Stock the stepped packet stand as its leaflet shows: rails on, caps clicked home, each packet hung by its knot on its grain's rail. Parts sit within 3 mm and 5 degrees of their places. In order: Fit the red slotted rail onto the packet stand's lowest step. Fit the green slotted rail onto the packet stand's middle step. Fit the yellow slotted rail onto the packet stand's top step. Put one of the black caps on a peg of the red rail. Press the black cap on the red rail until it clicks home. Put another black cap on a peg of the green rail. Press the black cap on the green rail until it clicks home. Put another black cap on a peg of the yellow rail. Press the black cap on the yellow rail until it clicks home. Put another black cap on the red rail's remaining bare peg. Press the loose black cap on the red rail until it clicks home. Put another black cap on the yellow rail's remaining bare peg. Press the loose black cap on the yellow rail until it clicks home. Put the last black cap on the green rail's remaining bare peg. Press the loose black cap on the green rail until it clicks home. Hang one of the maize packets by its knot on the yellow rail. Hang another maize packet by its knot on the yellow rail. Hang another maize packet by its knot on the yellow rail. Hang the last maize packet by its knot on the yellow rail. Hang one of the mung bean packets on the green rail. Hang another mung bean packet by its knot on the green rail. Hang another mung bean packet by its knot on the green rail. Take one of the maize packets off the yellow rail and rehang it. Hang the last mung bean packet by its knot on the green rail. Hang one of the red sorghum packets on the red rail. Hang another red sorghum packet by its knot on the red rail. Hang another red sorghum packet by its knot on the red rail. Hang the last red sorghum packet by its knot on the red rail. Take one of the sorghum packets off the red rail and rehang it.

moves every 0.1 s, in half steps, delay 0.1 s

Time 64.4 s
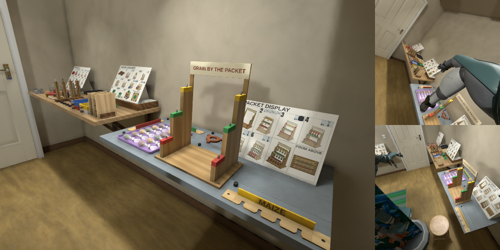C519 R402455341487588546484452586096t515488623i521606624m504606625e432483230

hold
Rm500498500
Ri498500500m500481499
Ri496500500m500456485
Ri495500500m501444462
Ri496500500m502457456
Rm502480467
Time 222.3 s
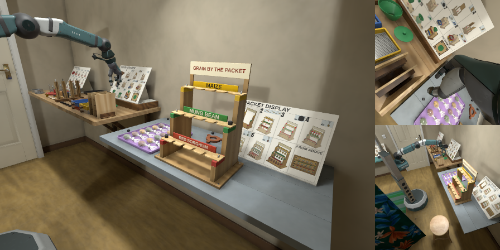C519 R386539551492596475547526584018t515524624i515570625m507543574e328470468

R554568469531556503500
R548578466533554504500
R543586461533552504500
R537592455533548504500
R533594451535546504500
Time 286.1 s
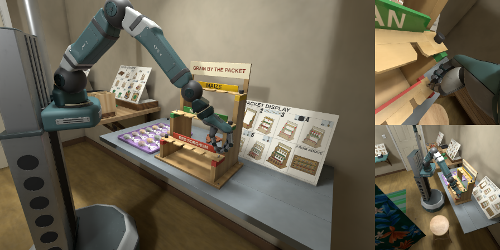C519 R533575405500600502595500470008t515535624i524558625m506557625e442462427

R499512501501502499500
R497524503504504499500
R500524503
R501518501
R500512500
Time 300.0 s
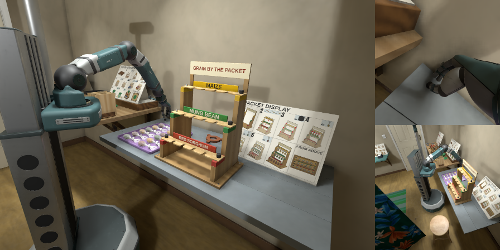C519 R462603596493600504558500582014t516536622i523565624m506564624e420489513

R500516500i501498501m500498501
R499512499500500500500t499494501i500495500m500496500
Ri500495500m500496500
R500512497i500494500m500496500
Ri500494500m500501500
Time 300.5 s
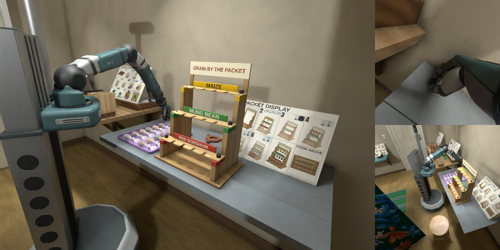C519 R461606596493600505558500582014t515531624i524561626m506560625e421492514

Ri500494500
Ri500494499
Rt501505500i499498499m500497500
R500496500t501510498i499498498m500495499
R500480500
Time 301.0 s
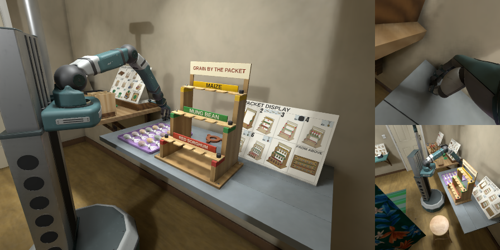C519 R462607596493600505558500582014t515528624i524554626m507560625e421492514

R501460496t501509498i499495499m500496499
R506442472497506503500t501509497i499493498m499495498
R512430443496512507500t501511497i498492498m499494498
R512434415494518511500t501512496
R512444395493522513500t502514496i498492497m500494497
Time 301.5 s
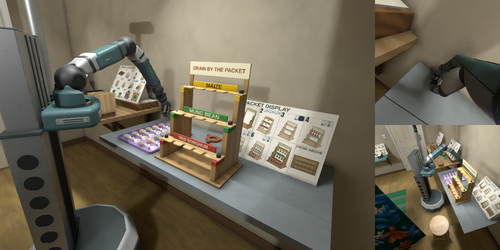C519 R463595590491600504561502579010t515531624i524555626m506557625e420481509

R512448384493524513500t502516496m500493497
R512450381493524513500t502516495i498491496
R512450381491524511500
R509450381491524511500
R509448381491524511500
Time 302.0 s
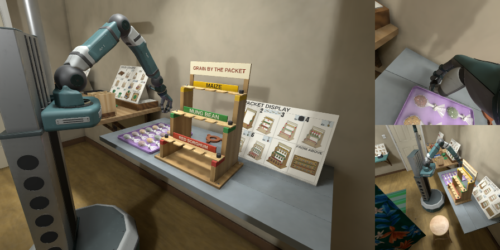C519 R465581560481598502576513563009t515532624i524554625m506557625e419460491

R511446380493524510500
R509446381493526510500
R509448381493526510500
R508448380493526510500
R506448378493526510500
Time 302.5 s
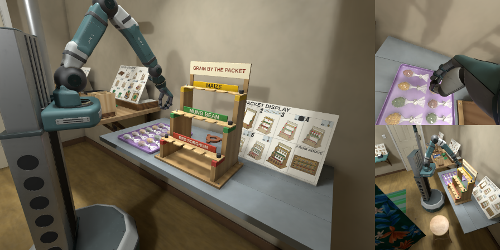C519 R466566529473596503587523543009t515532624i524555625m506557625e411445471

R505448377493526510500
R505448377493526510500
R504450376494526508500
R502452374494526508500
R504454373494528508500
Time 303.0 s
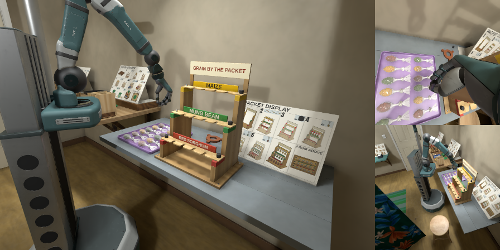C519 R466552497467594506593532519009t515532624i524555625m506557625e397437452

R506456373494528508500
R505458371496528507500
R505458371496530504500
R504460376496528504500
R502464385496524504500
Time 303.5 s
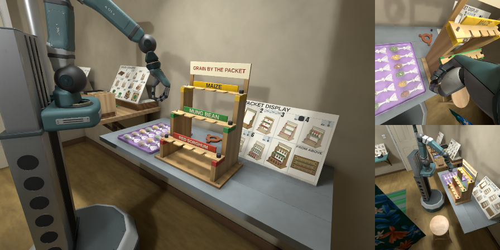C519 R465540465464592512592537492009t515532624i524554625m506557625e383435444

R499474411497518503500m499492496
R498482435497512503500
R499490462499508501500
hold
Rt502513496i498493498m500493497
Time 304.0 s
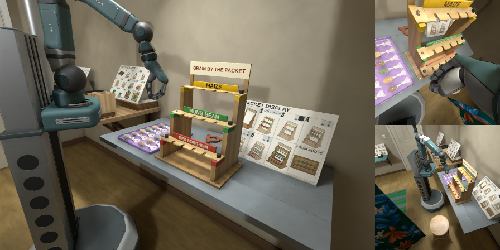C519 R465534447464592516589539477009t515532624i524554625m505557625e378435444

R500500494t501510497i498495498m501494497
B500500501
B500500506
Rm500495498 B500500515
B500500526
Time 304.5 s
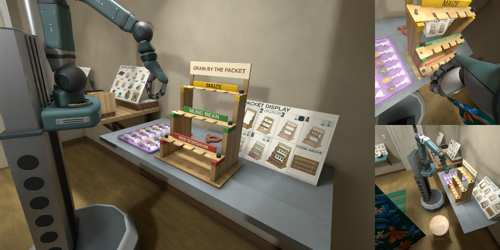C519 R465534446464592516589539477010t515532624i524555625m507557625e377435444

R499500501 B500500536
B500500545
B500500554
B500500562
R500500500500498500500 B500500568
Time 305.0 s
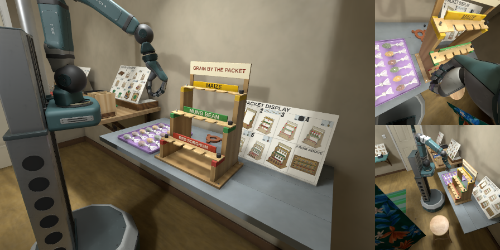C519 R462534460462592511592539490010t515532624i524555625m507557625e376435445

B500500572
B500500576
R499500501 B499500578
B499500579
B500500578
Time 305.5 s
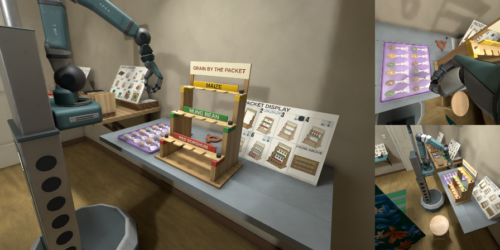C519 R452534486461592499591539517010t515532624i524555625m507557625e374435447

B500500576
R501500501 B500500572
B500500567
B500500560
B500500552
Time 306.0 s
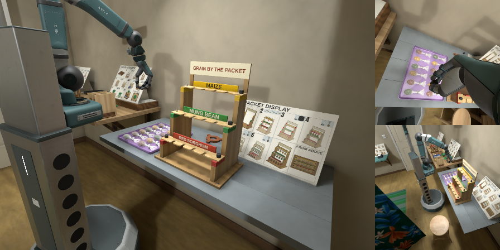C519 R435534507462592488582539541010t515532624i524555625m507557625e371435448

B500500544
R501500499 B500500535
B500500525
B500500514
R500500500500502500500 B502500507
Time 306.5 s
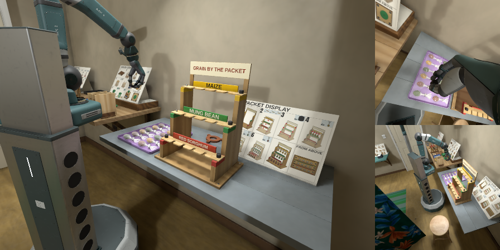C519 R424534517465592483575539554010t515532624i524555625m507557625e369435449

Rt500511497i499495499m499494497 B513500513
R501500501 B529501528
R501502507 B541502540
B544502542
B539501537
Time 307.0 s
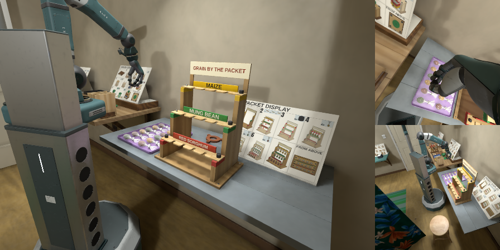C519 R419534532466592480570539559009t515532624i524555626m506557625e371435460

B526501525
hold
hold
hold
hold
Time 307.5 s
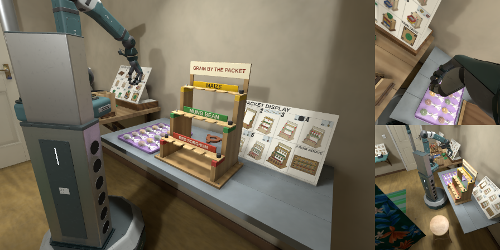C519 R415534547468592477566539565009t515532624i524555626m506557625e372435471

hold
hold
R516496487501504499500
R533492476501510499500
R555486456501518496500
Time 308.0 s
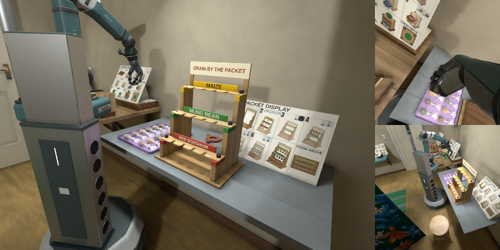C519 R416533546468592478567538564009t515532624i524555626m506557625e371435470

R575482440503522494500
R587478426501526493500t499512497i499495498
R594476419503528492500t499513496i498494497m500493497
R598476414501528490500t500515495i498493497m500492496
R600476410503528489500t501516495
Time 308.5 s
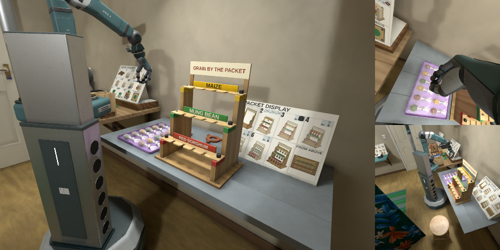C519 R435528531469594488581533549009t514532624i524554625m506557625e366436468

R598476409501530487500
R595474406503530486500
R592472403502530484500
R590472400502528482500
R585474399502528482500
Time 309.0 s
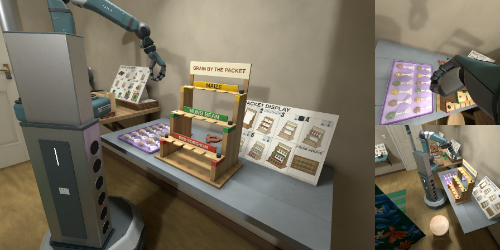C519 R459522509477597498594523525009t514532624i524554625m506558625e366436471

R585474401502530482500
R591478407502528482500
R595486414502526482500
R597496427503522483500
R592504443503520486500
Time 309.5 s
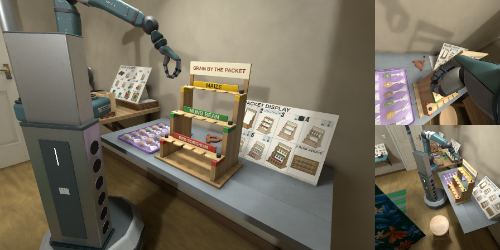C519 R483516486493600505600507499009t514532624i524554625m507558625e374435474

R575508459503514492500
R551508475503508494500
R527504487
R509502494500502497500t502513496i499495498
Rt502511497i499496499m499493497
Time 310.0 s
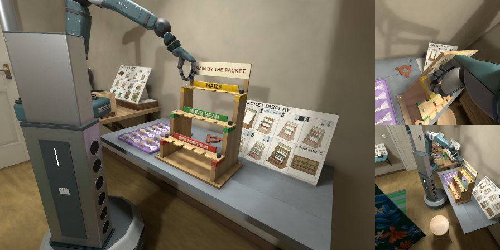C519 R500517477500600508599501488009t514532624i524554625m507558625e387436474

hold
hold
hold
R501510501
R503522503
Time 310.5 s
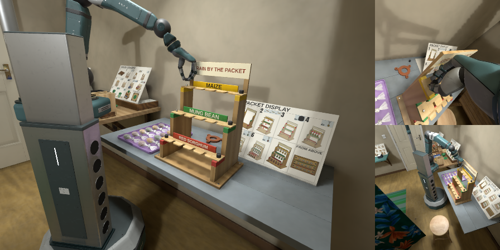C519 R501517477501600508599500488009t515532624i524555626m506558625e388436474

R501524501
R500518500
R500510500
hold
R500502500t500511497m500494497
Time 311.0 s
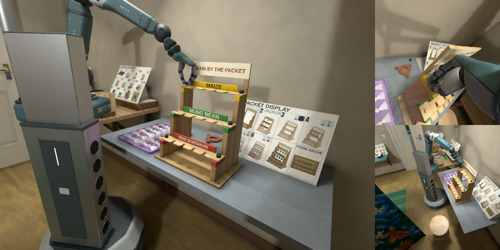C519 R501522477501600508599500488009t515532624i524555626m506557625e390437474

hold
Rt500508498i499496499m500495498
R501500499t500503499i500499499m500498499
R501502499t500499500i500501500m500501500
Rt500497500i500504500m500503500
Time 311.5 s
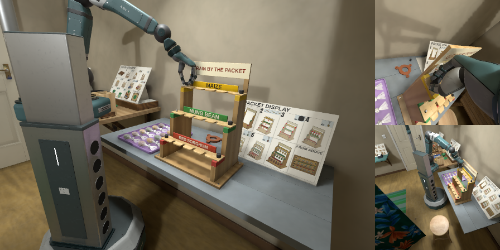C519 R501522477501600508599500488010t515532624i524555626m506558625e390437474

Rt500495500i500505500m500505500
R497492497t500495500i500512500m500506500
R494482494t500497500i500508499
R490478496t500502500i499505500
R484482496m501501500
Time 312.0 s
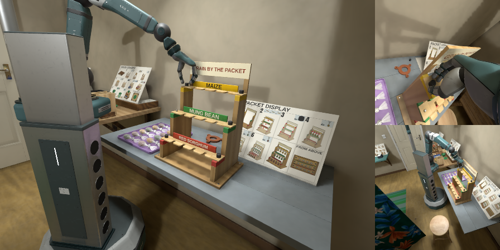C519 R500521476501600508599500487024t515526624i524565626m506564625e389437474

R480494494
R480504494500502500500i500499500
R490512496
R499516499500500500500
R500520500
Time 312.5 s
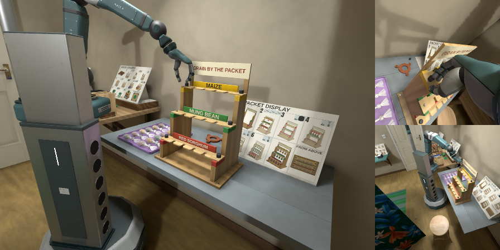C519 R496520475501600508599500487021t515529624i524565626m507565625e384436474

R497524500
R497524500
hold
Ri501502501
hold
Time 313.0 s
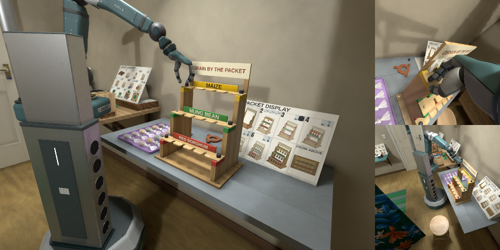C519 R497520475504600508599497487020t515529624i524563625m507565625e385436474

R497520500i501503501
R497512500
R497502500
R497494500i500503501
R499484501i500503501
R499468501i500500501
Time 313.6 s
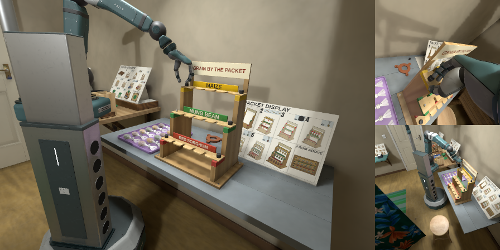C519 R496519475502600508599500487022t515529624i524566625m507565625e384436474

R491462503499496499500t500505500i500494500m500496500
R463484514490484493500
R439516532483470489500i500492499m500496500
R450546555480460489500t500504500i500493499m500495500
R484570572479456490500t500504500i500494500
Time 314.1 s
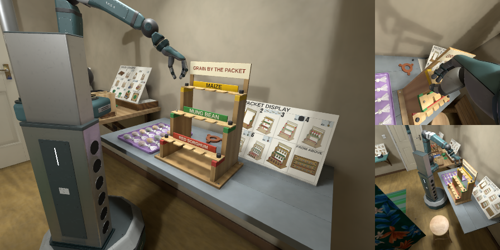C519 R488517480507600499600493503012t515533624i524559625m507561625e374435474

R521582578479456490500t500504500i499495500m500495500
R542584579480458491500t500504500i499495500m500495500
R555586578480462491500t500504500i500495500m500495500
R563588572482464490500t500504500m500495500
R569590564480466489500t500504500
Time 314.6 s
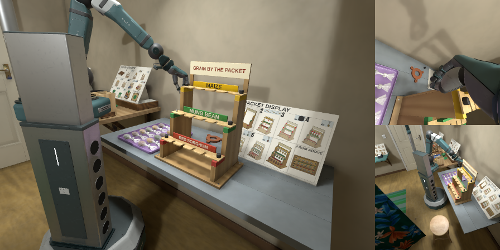C519 R497539498518597484590490543000t515539624i524552626m507553625e390437477

R572590558480468486500t500502499i499498499m500499499
R573592554480470486500t500508497i498496498m499496498
R573594554480470486500t501514495i498493497m499493497
R572594556480470483500t501507498i499497499m499497499
R572592558480472483500t501503500i500498500m500499500
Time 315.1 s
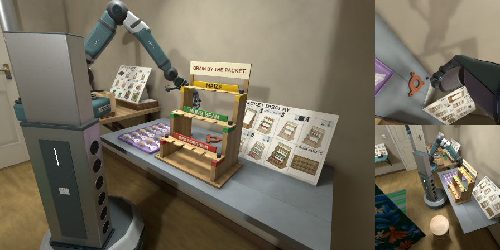C519 R517564512535590473572492569000t515543624i524550625m506550625e420450487

R570592557480472483500
R569592558479472481500
R566588553480474480500t500503499i499498499
R559580546482478482500
R545564534486482486500t500503499
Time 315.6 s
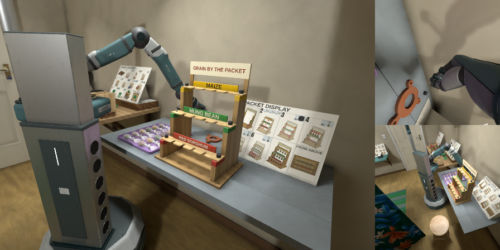C519 R537587525556577468552498585000t515541625i524549625m506551625e441474497

R528544526490488490500
R514522514496494493500
R503508506
hold
Rt501503499i501501500
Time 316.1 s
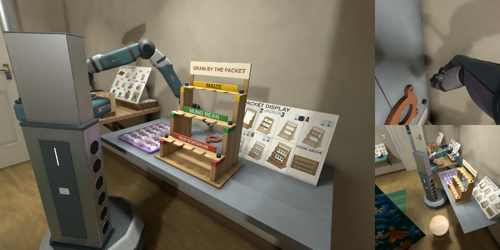C519 R542595530563571468545500589000t515541625i523548625m506550625e447486501

hold
R501500501501502501500
R503502506506504503500t500503499i500502500
R508504503507506501500
R517508494
R521510487501502499500
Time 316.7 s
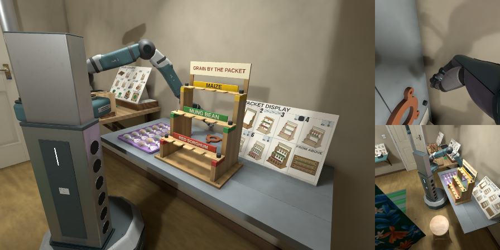C519 R543595530562572469547497588000t514540625i523548625m506550625e447487501

R524510485499502499500
R521508485497502497500
R521508485
R524508485497502497500
R524508485
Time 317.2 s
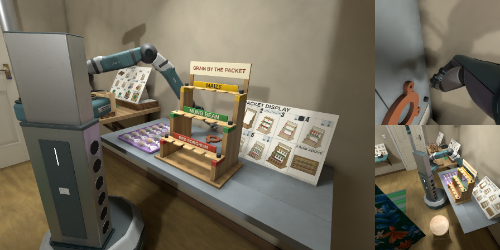C519 R549598526562571467549498587000t514540625i523548625m506550625e450492499

R524506485499502499500i501502500
R523506483499502499500
R523506483497502497500
R524504485
R524506485497502497500
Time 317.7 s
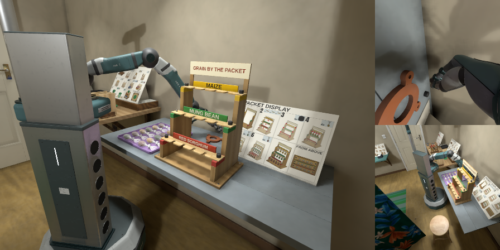C519 R556600522563569464551499586000t514540625i523548625m506550625e453497497

R526504483
R526504483499502499500
R523504483497502497500
R524502485
R524502485497502497500
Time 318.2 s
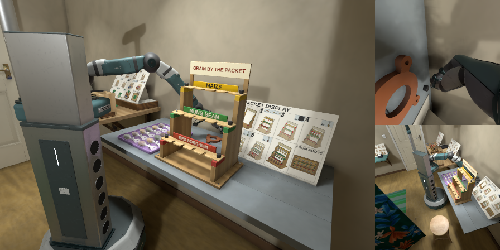C519 R563601517563567462552499585000t514540625i524548625m506550625e455502495

R524502485
R523502483499502499500
R523502483496500499500
R521502485496500499500
R516506490
